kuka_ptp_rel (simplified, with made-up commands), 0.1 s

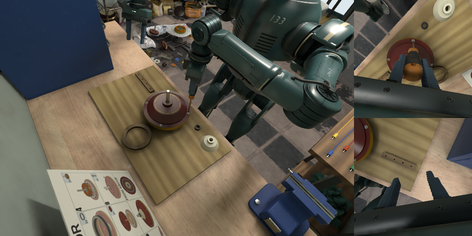R joints 88 78 -78 113 -86 79 0, 447 -333 193, 28 20 -94, 57 -82 0, 54. L joints 96 22 -83 101 -82 97 -155, 414 35 206, 0 -1 -100, 81 58 -1, 30. Torso joints 441. Base. Camera 750 355 667, -38 -43 -82, -82 57 8

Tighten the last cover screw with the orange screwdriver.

L: PTP_REL {A1 0.07, A2 0.05, A3 0.06, A4 0.03, A5 0.02, A6 -0.01, A7 0.45}
L: GRIP(18.8)
